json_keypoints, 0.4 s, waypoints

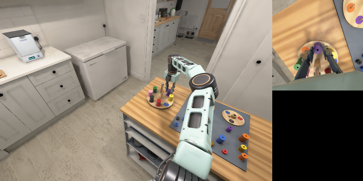R 648 -323 950, 3 -9 -100, -88 -47 1, 33. Base. Camera 2 114 1581, 73 -18 -65, -24 -97 0
{"arm": {"points": [643.3, -313.0, 1069.9, 670.8, -311.1, 950.2, 624.2, -335.8, 950.7]}, "base": [0.0, 0.0, 0.000]}

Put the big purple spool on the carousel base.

{"arm": {"points": [643.1, -312.6, 1066.3, 668.5, -312.0, 946.6, 626.4, -334.3, 947.0]}}
